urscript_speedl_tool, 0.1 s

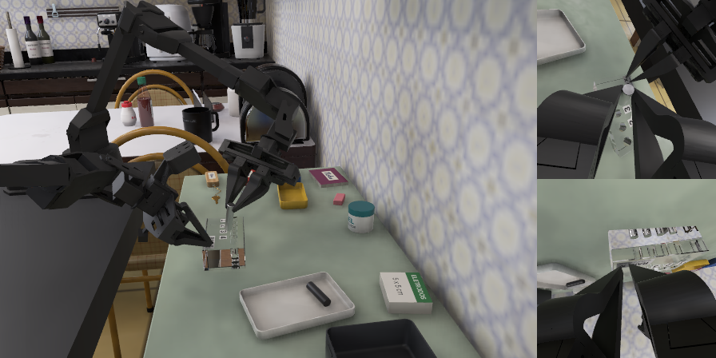R -114 355 652, 67 69 28, -38 0 93, 9. L -69 314 692, -49 65 -58, -85 -20 49, 12. Camera 410, -1 36 93, 100 3 0

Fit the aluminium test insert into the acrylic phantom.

speedl(in_tool([0.000, 0.000, 0.000, 0.00, 0.00, 0.00]), a=5) # right
rq_move(222) # right
speedl(in_tool([-0.021, -0.029, 0.028, -0.03, -0.01, 0.00]), a=5) # left
rq_move(248) # left
